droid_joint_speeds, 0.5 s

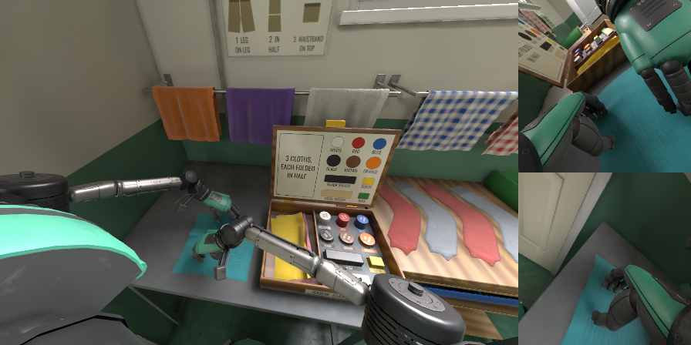R joints 55 -16 -93 62 74 -45 -33, 269 310 18, 0 5 -100, -25 97 5, 50, tips 15 14 124, 21 79 126, 4 79 125, -13 80 122, -28 82 109. L joints 48 74 -75 84 -53 49 93, 418 354 21, 2 -5 -100, -33 94 -5, 43, tips 15 -22 124, 21 -78 125, 4 -80 125, -12 -80 121, -27 -82 109. Torso joints 324. Base. Head 26 35. Camera 102 39 593, 70 35 -62, 44 -90 -2

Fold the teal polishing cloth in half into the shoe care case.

[0.00, 0.00, 0.00, -0.01, 0.00, 0.00, 0.00, 0.48, 0.000, 0.000, 0.000, 0.000, 0.000, 0.000, 0.000, 0.000, 0.000, 0.000, 0.000, 0.000, 0.000, 0.000, 0.000, 0.00, -0.01, 0.00, -0.02, 0.00, 0.00, 0.00, 0.48, 0.000, 0.004, 0.000, 0.000, 0.003, 0.000, 0.000, 0.000, 0.000, 0.000, 0.000, 0.000, 0.000, 0.000, 0.000, 0.000, 0.000, 0.000, 0.000, 0.00, 0.00]
